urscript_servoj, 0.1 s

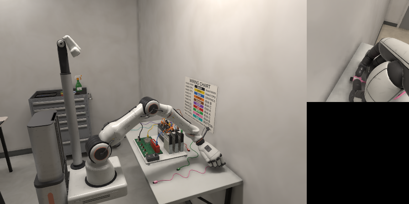R joints -9 53 78 -77 52 137, 845 -19 15, 48 4 -88, 7 -100 0, 0, tips 24 50 155, 27 79 157, 9 61 98, -14 57 88, -30 57 78. Torso joints 485. Base. Camera 32 -931 814, 33 90 -29, 94 -34 -1
servoj([-0.1603, 0.9239, 1.3651, -1.3525, 0.9108, 2.3914])
rq_move(255)
set_thumb([0.024, 0.050, 0.155])
set_index([0.027, 0.079, 0.157])
set_middle([0.009, 0.061, 0.098])
set_ring([-0.014, 0.057, 0.088])
set_little([-0.030, 0.057, 0.078])
set_torso([0.485])
set_base([0.000, 0.000, 0.0000])

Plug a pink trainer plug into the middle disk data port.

servoj([-0.1545, 0.8363, 1.4368, -1.3307, 0.8760, 2.3117])
set_thumb([0.025, 0.059, 0.151])
set_index([0.027, 0.070, 0.153])
set_middle([0.009, 0.061, 0.094])
set_ring([-0.014, 0.058, 0.084])
set_little([-0.030, 0.058, 0.075])
